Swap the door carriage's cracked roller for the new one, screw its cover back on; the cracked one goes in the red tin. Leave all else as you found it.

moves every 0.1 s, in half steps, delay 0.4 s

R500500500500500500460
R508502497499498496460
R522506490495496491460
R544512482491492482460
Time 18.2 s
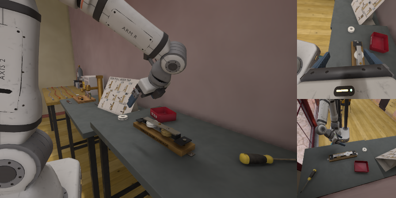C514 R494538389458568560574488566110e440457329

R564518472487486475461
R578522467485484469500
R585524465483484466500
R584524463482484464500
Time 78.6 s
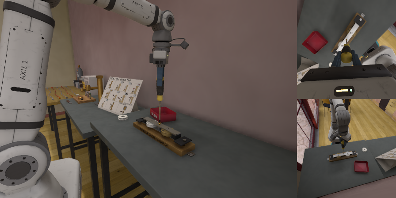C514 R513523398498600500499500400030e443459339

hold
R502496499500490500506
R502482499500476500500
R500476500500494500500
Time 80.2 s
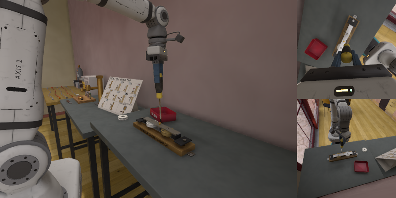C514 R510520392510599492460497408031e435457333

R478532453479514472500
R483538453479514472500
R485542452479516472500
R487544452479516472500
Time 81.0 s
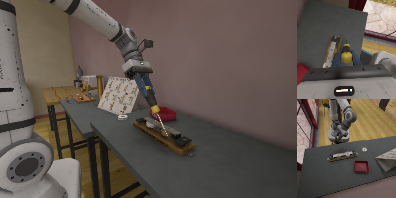C514 R502532373542581459439492422031e426456325

R497566452479514472500
R501572455480516473500
R503576461482514475500
R502572471486512480500
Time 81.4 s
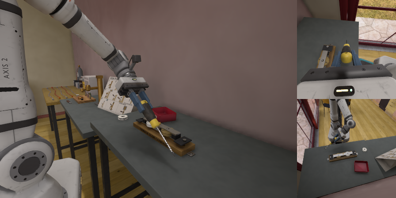C514 R500543363551563442429494430031e430456332

R497566486491506488500
R494560502
R489558510500502500500
R490554512503502501506
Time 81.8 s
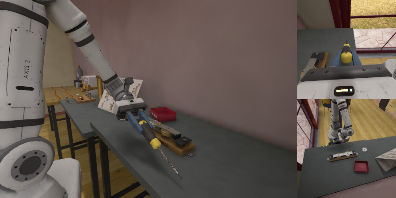C514 R501558355556544430422499438031e440460349

R491550510
R494540507
R495530504503500503506
R499520503501500502519
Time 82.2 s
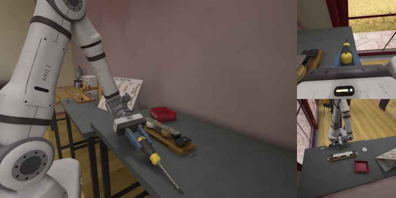C514 R499570355556539427420500439031e446465362

hold
R500502500
hold
hold
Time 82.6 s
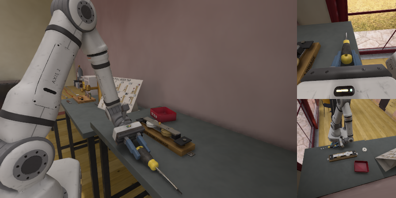C514 R498577357556540427421500439036e449469368

hold
R500488500
R501474502503500501494
R502454506505500502500
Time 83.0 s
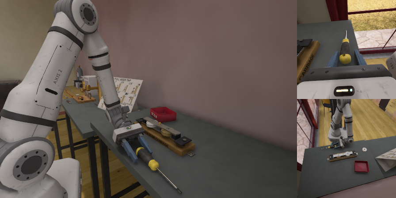C514 R498578357556540427421500439050e449469368

R505442515508500505500
R516440539516500513500
R527444562524500519500
R536452581530500523500
R537460591532500522500
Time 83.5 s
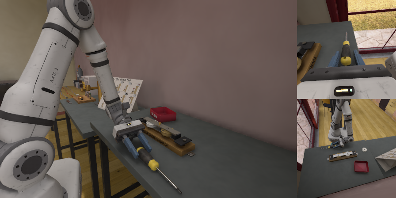C514 R499572357555543428420500439044e444464359

R539470594532500522500
R540476596532500522500
R540484592529500521500
R535494585526500518500
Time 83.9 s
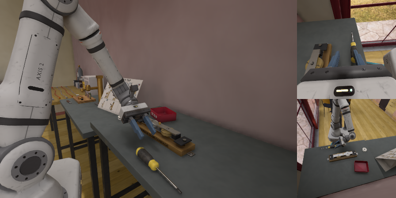C514 R503562368549559435420500440044e441461351

R525502563520498514500
R516504539514498510500
R506504517
R502502506
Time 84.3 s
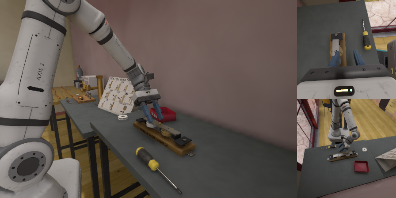C514 R512556389536580452420500440044e446462353

hold
hold
hold
hold
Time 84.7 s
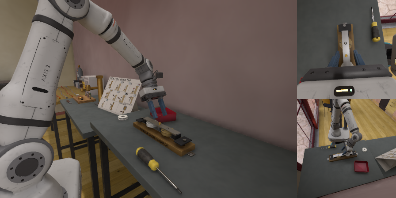C514 R515557396531586459421500439044e448463355

R500512500501502502500
R500524500
R503534501500504500500
R500534500
R500532500
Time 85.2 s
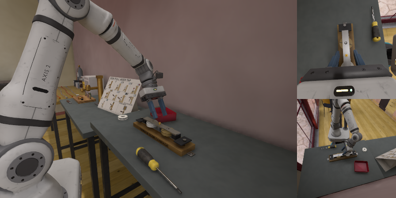C514 R515558396531586459420500439044e448463355

R500526500
R500514500
hold
hold
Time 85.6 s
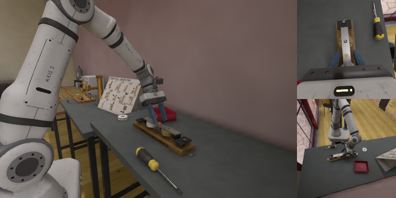C514 R515565396531586458419500441044e450465358

R500500500501500502494
hold
hold
R500500500502500499494
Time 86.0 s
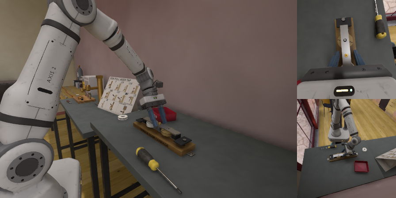C514 R515566396531586458419500441044e451465359

R500500500502500499494
R500498500500500500494
R500498500500500500494
R500500500500500500494
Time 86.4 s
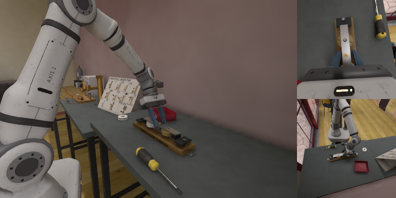C514 R515567396530586459419500441036e451465359

hold
hold
R500500500500500500494
hold
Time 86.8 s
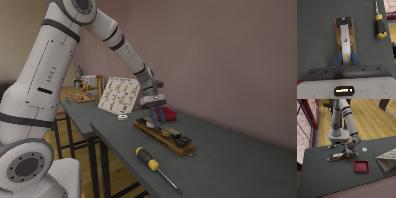C514 R515566396530586459419500441028e451465358

hold
R500490500
R498480501
R490472502
R475472503
R450478508
R423486511
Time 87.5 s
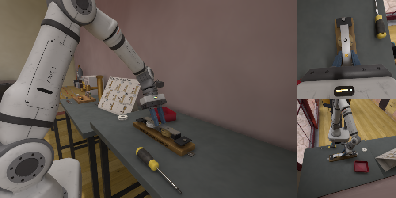C514 R515565396530586459419500441028e450465358

R403502514
R397514516
R397530514
R400540513
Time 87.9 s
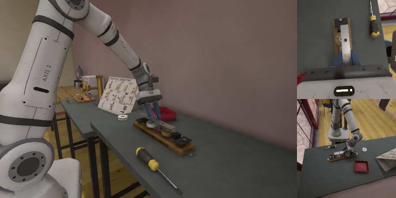C514 R506561398530586459420500441028e445463355

R419552511
R440558509
R465552504
R482540502
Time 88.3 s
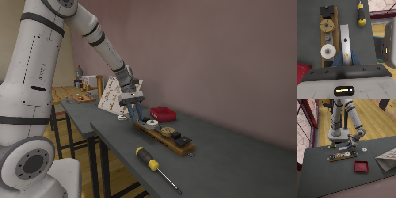C514 R488565401531586459420501440028e440462355

R494528500
R498522501500500500516
R500512500
hold
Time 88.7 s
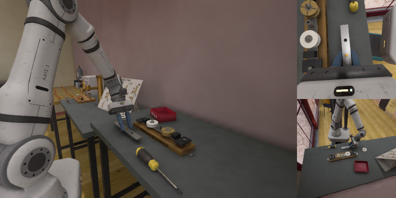C514 R477576402530586459420500441028e437464361

hold
hold
hold
hold
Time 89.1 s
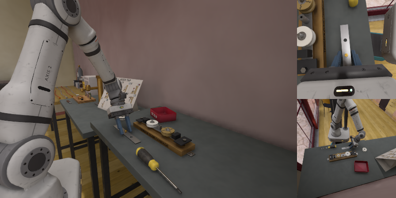C514 R476579402530586459420500441037e438464363

hold
R502488499
R504472501500498500500
R514444497500490500500
R529424492500480500526
R555418482500472500500
R578428476500468500500
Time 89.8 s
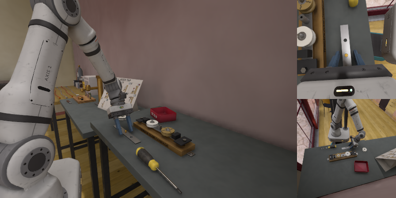C514 R477578402530586459420500441044e437464361

R597448469499466498500
R605464466499468498500
R608478465499468498500
R608490465500468500500
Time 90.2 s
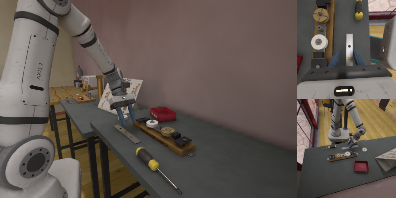C514 R482565401535586464427500431046e436460352

R603504467500468500500
R592514471499470498500
R566518478499478498500
R540516487499486498500
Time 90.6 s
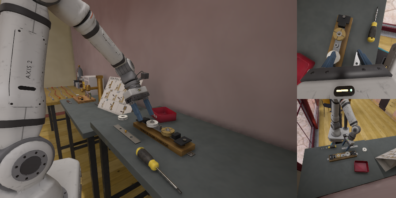C514 R506557393543586473447500415070e437458342

R518510496
R506506500
hold
hold
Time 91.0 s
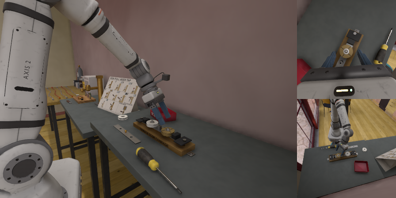C514 R522559387547586481463500407070e441459341

hold
R500512500
R500524500502498499500
R502536499
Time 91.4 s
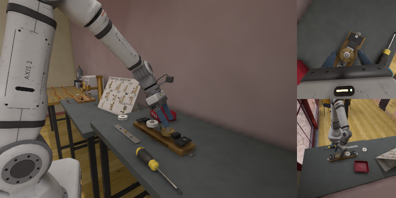C514 R524560387548586482465500407070e442459342

R502538499
R499536498
R500528500
R498514501
hold
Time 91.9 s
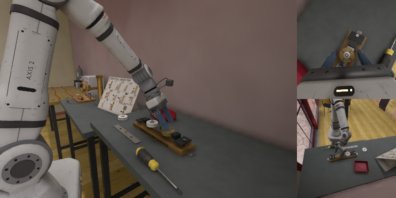C514 R524565387548586483465501406070e444460344

hold
R499500498500500500495
hold
hold
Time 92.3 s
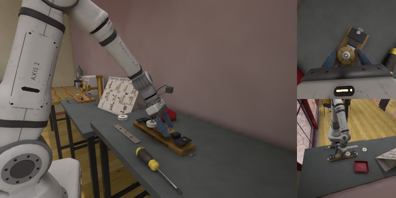C514 R524570387548586483465501406070e446460346

R500498500500500500495
hold
R500500500500500500495
hold
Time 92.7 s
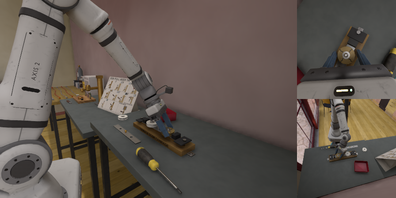C514 R524570387548586483465501406065e446460346

R499500498501500502495
hold
R499500498500500500495
hold
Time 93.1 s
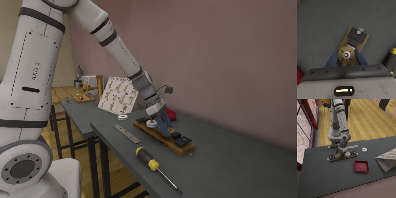C514 R524570387548586483465501406056e446460346

hold
R499490498
R500478500
R501464504500498500500
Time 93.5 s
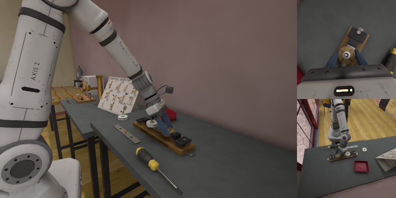C514 R524570387548586483466501406055e446460346

R501458515500494500500
R502460542500482500500
R502466570502470499500
R502474587500464500500
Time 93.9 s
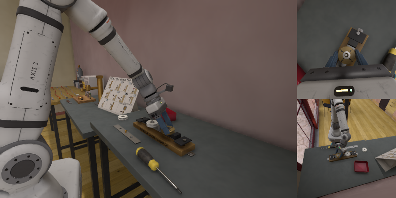C514 R524566387548586483466501406055e444460344

R500482594500462500500
R500490598502460499500
R500494598502460499500
R499496596502462499500
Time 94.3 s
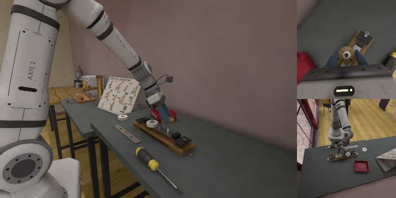C514 R524559399550586491483500402055e443460345

R500498598500462500500
R500500598502462499500
R499502596502460499500
R499506596502460499500
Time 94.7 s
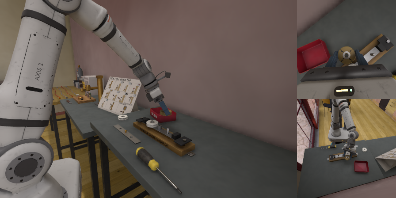C514 R524558419551586505510500400055e446462351

R498510594500462500500
R499518590500464500500
R498522582502466499500
R498522558502472499500
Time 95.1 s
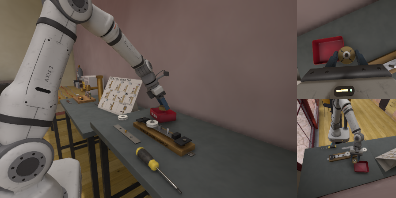C514 R524558438547586519537501407055e450465359

R499516537502482499500
R499508515
R500502506500498500500
hold
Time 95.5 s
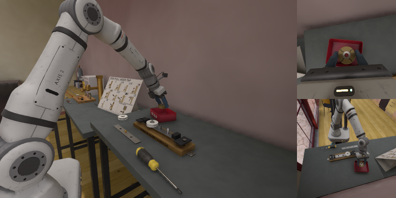C514 R524562455541586529557500418055e454471368

hold
hold
R499508498
R502520499
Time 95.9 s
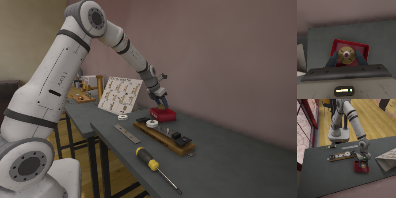C514 R524564457540586531560500420055e455472369

R502538499
R502550499
R502548499
R502538499
R502526499
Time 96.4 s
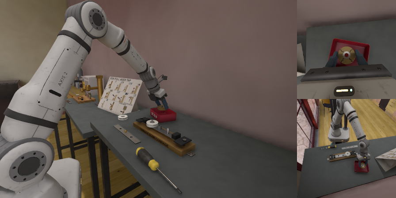C514 R524567457540586531560500420055e456473371

R500518500
R500510500
hold
hold
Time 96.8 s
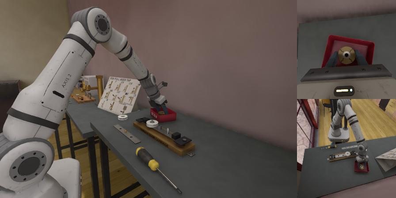C514 R524575457540586531560500420055e457475373

hold
R500498500500498500511
hold
hold
hold
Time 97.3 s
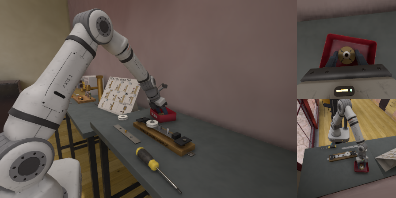C514 R524577457541586531560500420055e458476374

R500494500
R500482500
R496460499
R487438498
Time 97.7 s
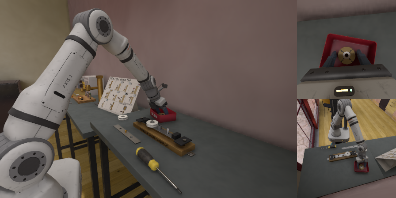C514 R524577457540586531561500421066e458476374

R460434495502496499500
R427448493500490500500
R398468488500486500506
R387482488500484500500
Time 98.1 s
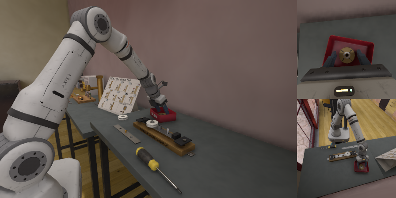C514 R523570457540586531561500421066e456473371

R386492486500484500500
R387498488500486500500
R385504489500486500500
R384508487500486500500
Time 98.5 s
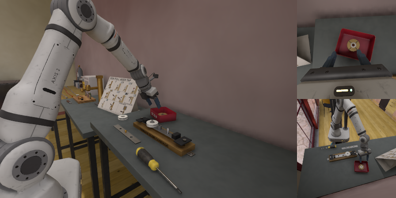C514 R505562455538586535567501426072e446466363

R391512487500486500500
R402520487501486502500
R422524490501488502500
R449522495500492500500
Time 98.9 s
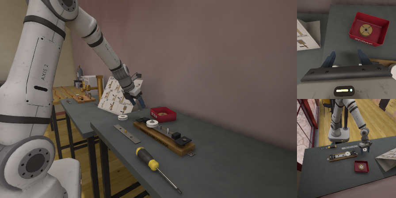C514 R482563453535585539574500433072e436462357

R471514498500496500500
hold
hold
hold
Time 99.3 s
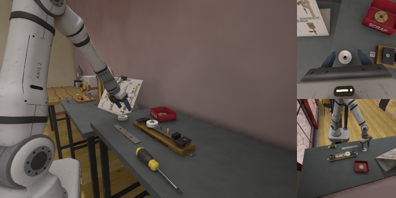C514 R466567451532585542579500439072e432461354

hold
hold
R500508500
R501518502
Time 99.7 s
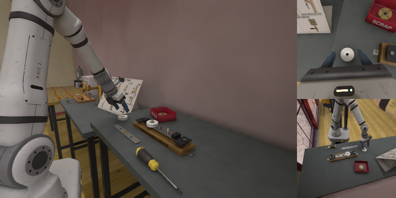C514 R465567451532585542580500440072e431461354

R503530503498500501500
R505536502
R504536501
R500532500
R499526498
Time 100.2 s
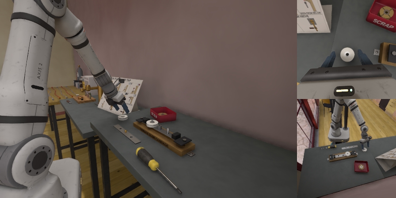C514 R465570451531585542580500440072e432461355

R499520498
R500510500
hold
hold
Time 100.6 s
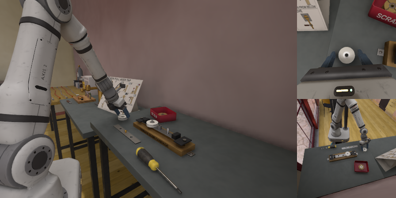C514 R466577451531585542580500440072e433463361

R500500500500500500495
hold
hold
R499498498500500500495
R499498498500500500495
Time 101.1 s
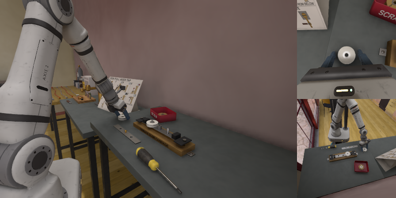C514 R466579451531585542580500440072e433464362

R500500500500500500495
R500500500500500500495
R500500500500500500495
R500498500500500500495
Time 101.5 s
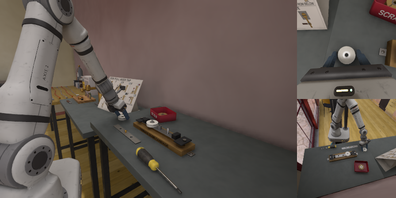C514 R465579451531585542580500440062e433464362

R500500500
R500500500500500500495
hold
hold
